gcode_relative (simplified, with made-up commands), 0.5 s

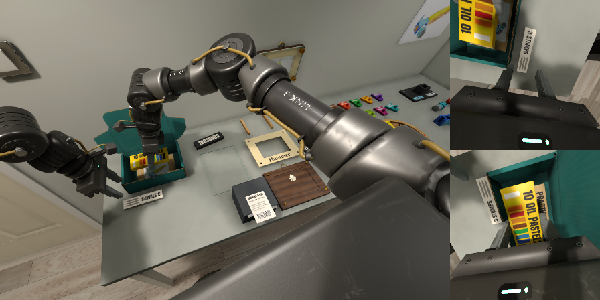R 607 27 108, 3 26 -97, 99 -12 0, 58. L 519 140 126, -3 -26 -97, -99 11 0, 46. Base. Head -26 52. Camera 118 -34 669, 56 -27 -78, -44 -90 0

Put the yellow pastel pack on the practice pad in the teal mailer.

T1 G91 G1 X13.5 Y-3.2 Z-45.0 A0.0 B0.0 C0.0 S53.5
